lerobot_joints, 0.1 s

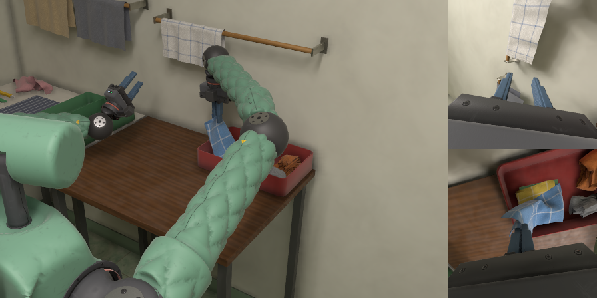R joints 106 -1 -99 52 -74 93 -128, 938 174 157, 0 -4 -100, 0 -100 4, 2. L joints 94 73 -99 116 -45 -54 33, 839 444 264, 87 0 50, 50 0 -87, 40. Torso joints 457. Camera -357 -710 903, 73 48 -48, 56 -83 2
{"right_j1.pos": 105.5, "right_j2.pos": -1.2, "right_j3.pos": -99.4, "right_j4.pos": 51.9, "right_j5.pos": -73.9, "right_j6.pos": 93.4, "right_j7.pos": -128.0, "right_grip.pos": 2, "left_j1.pos": 94.0, "left_j2.pos": 73.4, "left_j3.pos": -98.7, "left_j4.pos": 116.4, "left_j5.pos": -44.7, "left_j6.pos": -54.0, "left_j7.pos": 33.0, "left_grip.pos": 37, "t1.pos": 456.9}

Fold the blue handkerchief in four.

{"right_j1.pos": 106.5, "right_j2.pos": -0.1, "right_j3.pos": -99.2, "right_j4.pos": 52.6, "right_j5.pos": -73.6, "right_j6.pos": 94.7, "right_j7.pos": -128.4, "right_grip.pos": 3, "left_j1.pos": 94.0, "left_j2.pos": 73.4, "left_j3.pos": -98.7, "left_j4.pos": 116.4, "left_j5.pos": -44.7, "left_j6.pos": -54.0, "left_j7.pos": 33.0, "left_grip.pos": 37, "t1.pos": 456.9}
